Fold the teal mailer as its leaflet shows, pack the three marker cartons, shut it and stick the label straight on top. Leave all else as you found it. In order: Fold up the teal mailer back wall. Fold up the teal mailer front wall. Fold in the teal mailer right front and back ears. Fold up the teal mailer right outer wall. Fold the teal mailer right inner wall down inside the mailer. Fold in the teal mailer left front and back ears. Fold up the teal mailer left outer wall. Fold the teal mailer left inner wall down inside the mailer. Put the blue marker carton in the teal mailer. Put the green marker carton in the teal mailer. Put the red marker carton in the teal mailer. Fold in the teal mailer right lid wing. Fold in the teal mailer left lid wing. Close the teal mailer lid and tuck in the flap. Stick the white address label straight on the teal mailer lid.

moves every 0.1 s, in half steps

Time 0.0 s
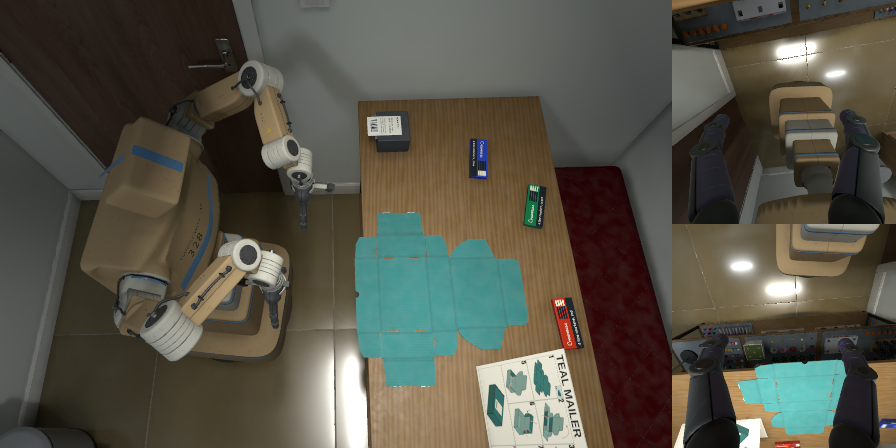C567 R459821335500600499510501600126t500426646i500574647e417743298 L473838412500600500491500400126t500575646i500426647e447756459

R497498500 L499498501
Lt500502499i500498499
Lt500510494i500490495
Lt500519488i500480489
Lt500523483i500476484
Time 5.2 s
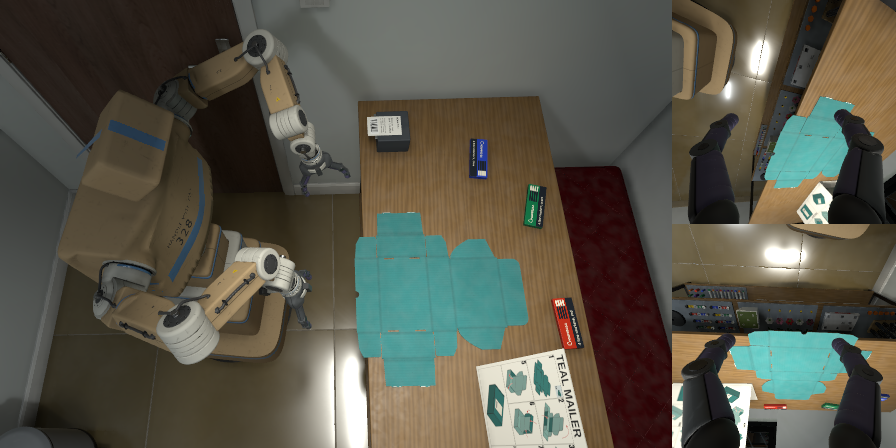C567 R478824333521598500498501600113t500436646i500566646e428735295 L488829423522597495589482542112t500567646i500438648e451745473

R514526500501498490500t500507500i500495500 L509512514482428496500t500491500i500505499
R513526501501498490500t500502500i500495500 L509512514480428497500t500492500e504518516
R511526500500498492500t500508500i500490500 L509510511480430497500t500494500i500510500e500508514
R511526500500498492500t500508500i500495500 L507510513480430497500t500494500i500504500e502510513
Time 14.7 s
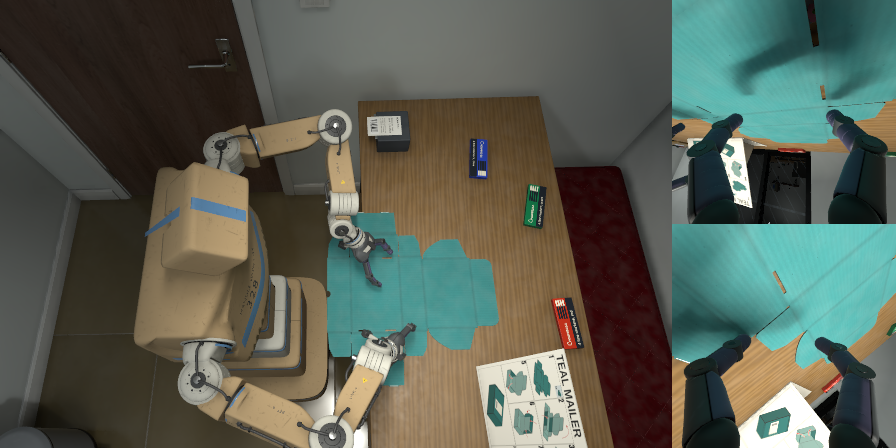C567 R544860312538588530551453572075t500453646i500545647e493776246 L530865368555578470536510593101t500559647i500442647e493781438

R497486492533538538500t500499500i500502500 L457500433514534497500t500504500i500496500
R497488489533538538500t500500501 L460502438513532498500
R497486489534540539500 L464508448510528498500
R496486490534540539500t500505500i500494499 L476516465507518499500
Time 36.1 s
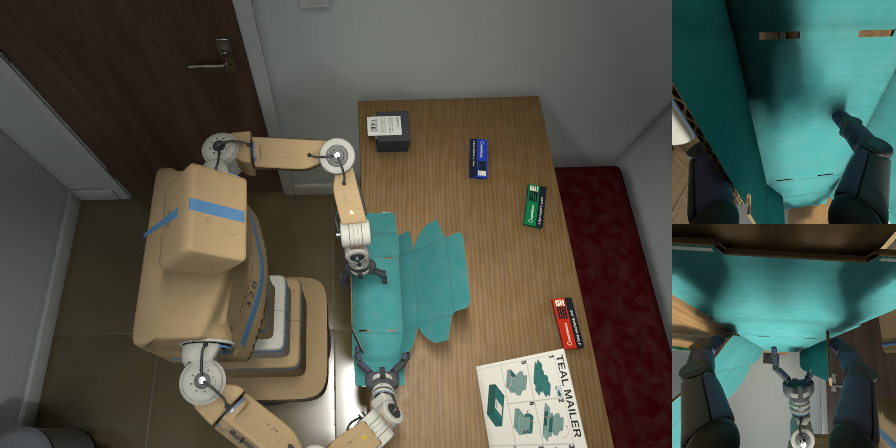C567 R526870308499561579400500498118t500426643i500561649e484790233 L516874360511598486599490504106t500565645i500442647e497778416

R499492496t500505504i500498501
R499492499t500493496i500505499
R500492500t500497497i500500498
R500492500t500496497i500501498
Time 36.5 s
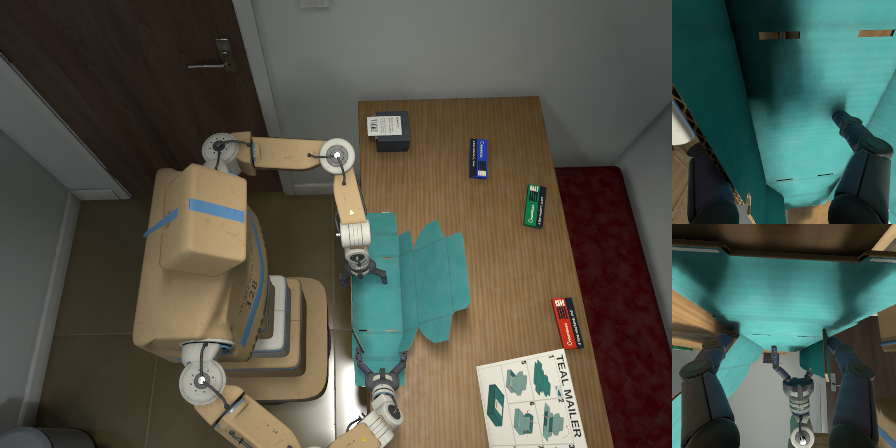C567 R526869307499561579400500498115t500428644i500560649e484790232 L516874360511598486599490504106t500565645i500442647e497778416

R500492500t500506503i500492499
R500492500t500505502i500495500
R501490501t500507503i500494500
R501492501t500502500i500498500
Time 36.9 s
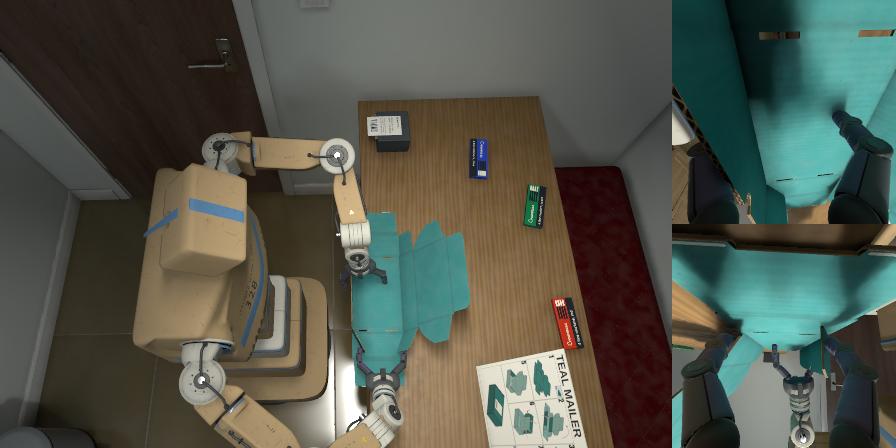C567 R527868307499562579400500498107t500432646i500556648e483789232 L516874360511598486599490504106t500565645i500442647e497778416

R500492500t500503501i500494500
R499492501t500501500i500494500
R500492503t500506502i500490499
R501494504t500507502i500491499
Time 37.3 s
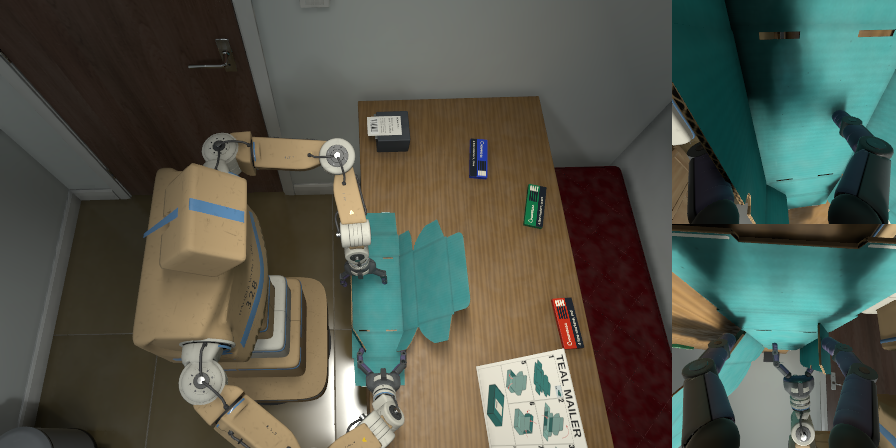C567 R527867307499562579400500498101t500435647i500552647e483788232 L516874360511598486599490504106t500565645i500442647e497778416

R503494506t500512504i500488499
R500494506t500512504i500490500
R500494506t500513502i500488499
R500494506i500490499
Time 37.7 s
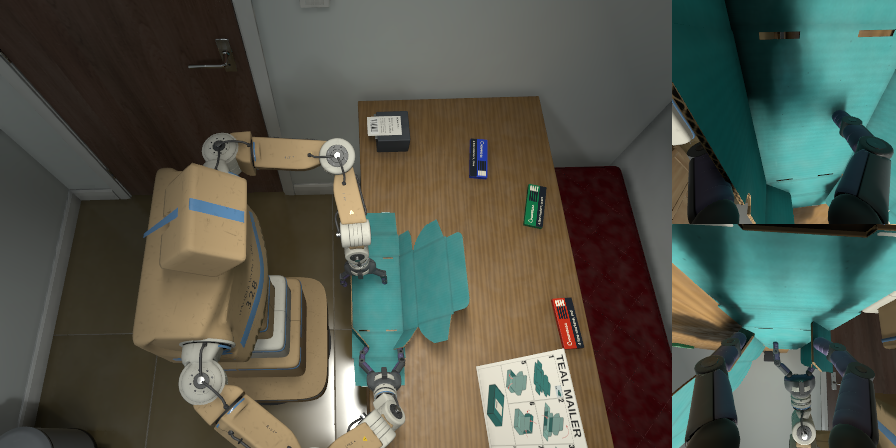C567 R527866307499562579400500498078t500447651i500542647e484788232 L516874360511598486599490504106t500565645i500442647e497778416

R500494508t500508499i500488499
R502494510t500504498e509496508
R502494513i500490499e506492508
R502494513t500499499
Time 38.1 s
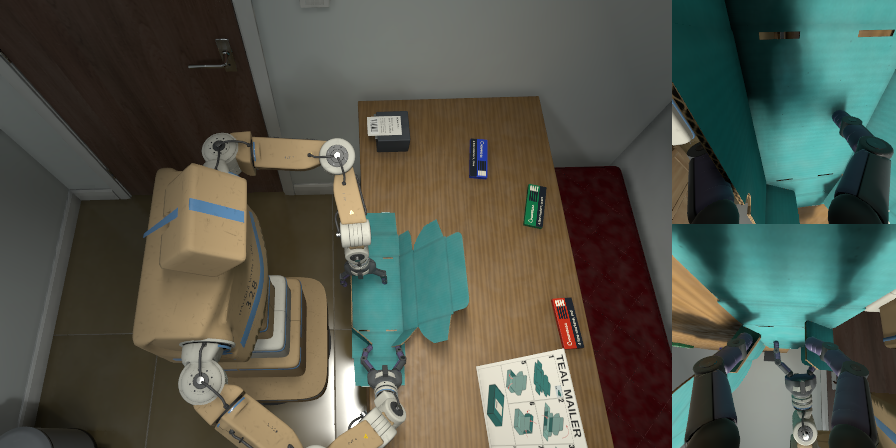C567 R528865309498562579400500498062t500454649i500532646e485787233 L516874360511598486599490504106t500565645i500442647e497778416

R500494514t500503498i500491499
R502494516t500500499
R502494521t500503498i500492500
R502494530497500500500t500500499i500495500
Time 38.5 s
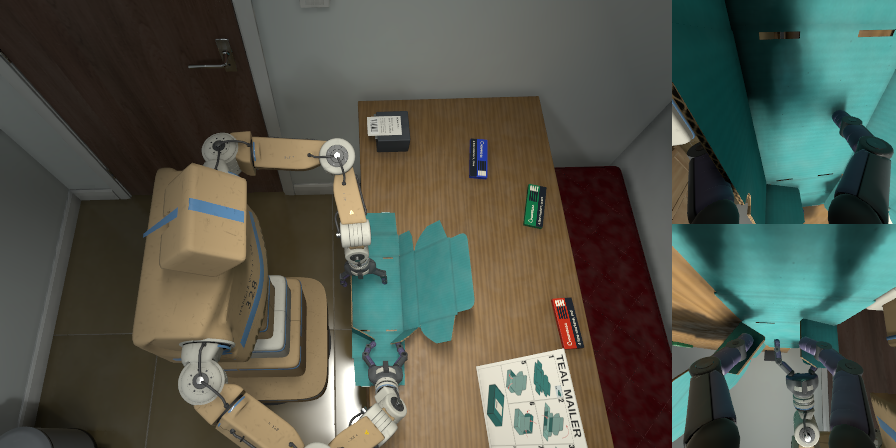C567 R528864312499562579400500498053t500455648i500525645e486787234 L516874360511598486599490504106t500565645i500442647e497778416

R500494537
R500494542496500499500t500498500i500500501
R498498545494500500500t500505498i500497500
R498498545494500500500t500498499i500505501
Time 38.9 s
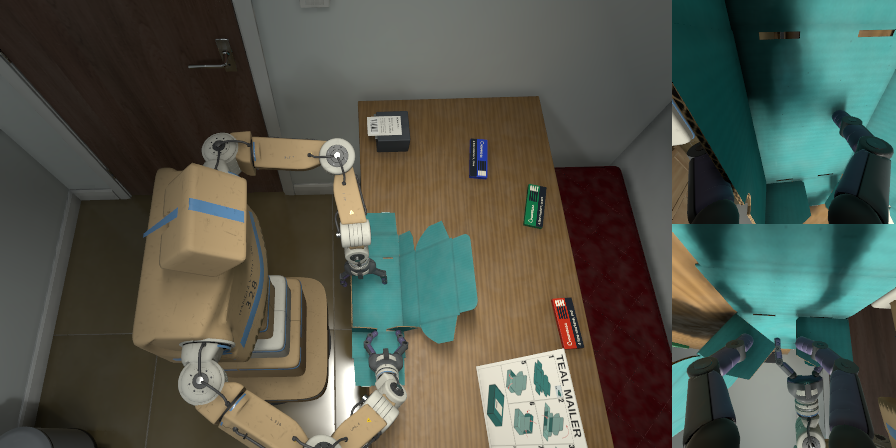C567 R529864319499564577400500498049t500455646i500521646e488787238 L516874360511598486599490504106t500565645i500442647e497778416

R498498545494500500500t500504499i500500501
R499498544494500500500t500492501i500512502
R500500542493500499500t500502501i500500501
R500500542493500499500t500491501i500512501
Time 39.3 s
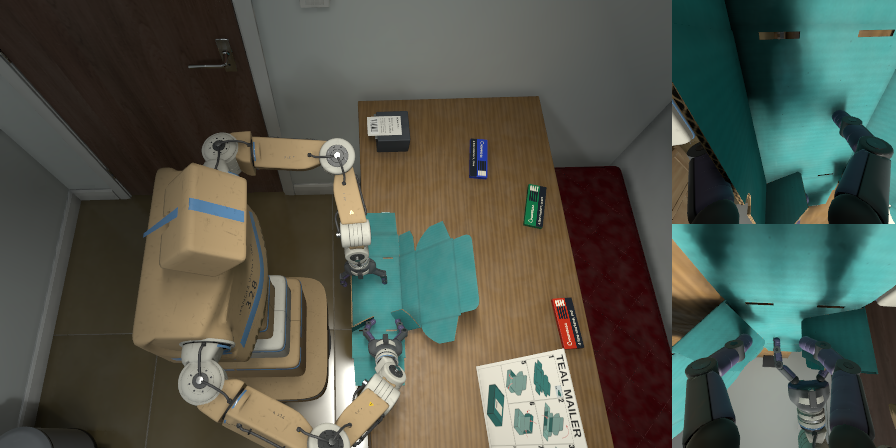C567 R529864328499567574400500498056t500454646i500527647e492787244 L516874360511598486599490504106t500565645i500442647e497778415

R499498538494500500500t500491500i500515500
Rt500490500i500517500
R499498499t500503500i500502499
R497496469503500500500t500502500i500502499
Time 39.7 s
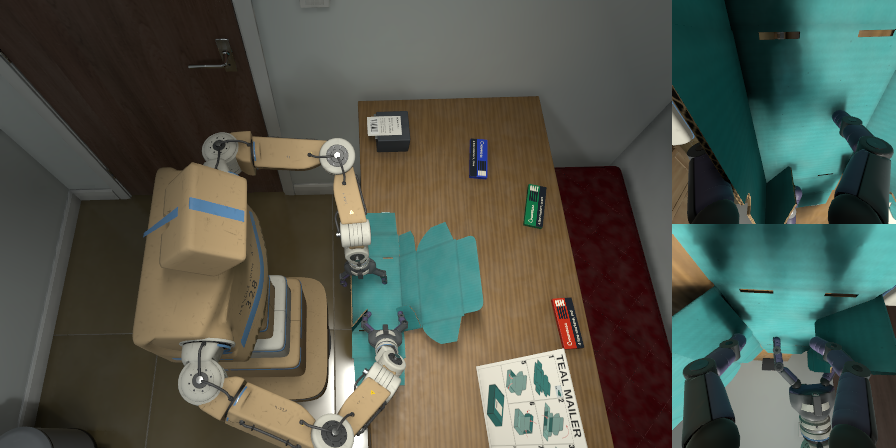C567 R529864332499569572400500498074t500447647i500539647e493786247 L516874360511598486599490503107t500565645i500442647e497778415

R492494445506500500500t500503500i500497499
R491490429507500499500i500498500
R489488428507504499500t500501500i500497500
R484486431506514494500t500503500i500497501
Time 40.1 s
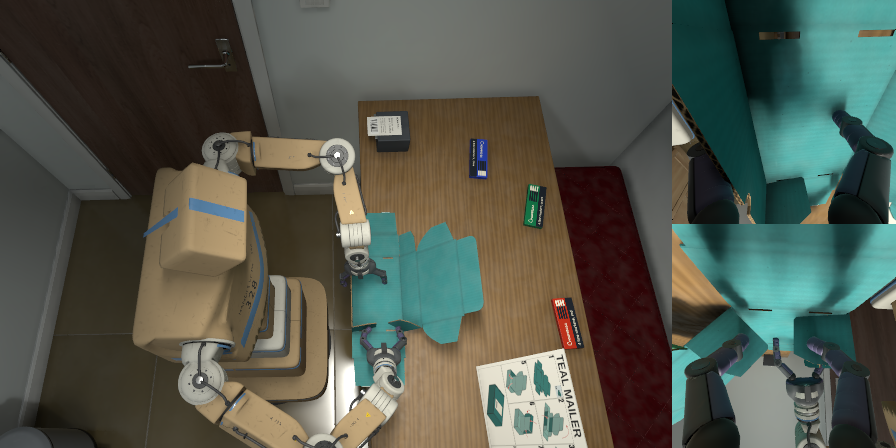C567 R528863321500566575400501499068t500450647i500535646e488786237 L516874360511598486599490504107t500565645i500442647e497778415

R475484437504526490500t500506498i500497500e440490421
R467482437501538484500t500499499i500512500
R463482441503546480500t500499499i500511500
R458486445501550479500t500490501i500517500
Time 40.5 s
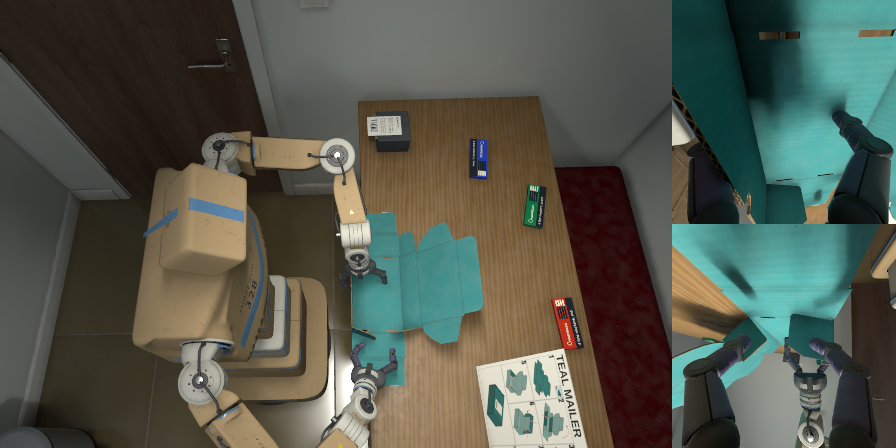C567 R522860306526563573404511524072t500452646i500541647e472785219 L516874360511598486599490504107t500565645i500442647e497778415

R461490454503550477500t500497501i500507500
R461504465507546476500t500491500i500512500
R462520474508542474500t500497500i500506500
R463532481508540474500t500492500i500511500
